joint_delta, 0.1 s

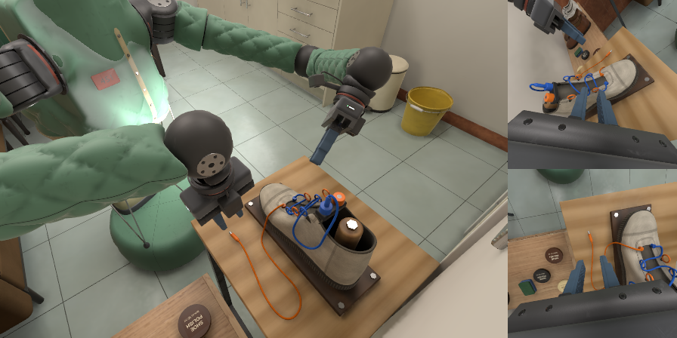R joints 113 50 -109 116 -74 75 -101, 689 -184 134, 1 14 -99, 29 95 13, 28. L joints 65 35 -52 102 -74 74 -104, 773 12 170, -9 -79 -61, -34 59 -73, 18. Torso joints 496. Camera 905 -391 582, -40 55 -73, 83 56 -4

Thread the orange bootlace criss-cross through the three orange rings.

R495466480500470526500500 L462498518484552482515500
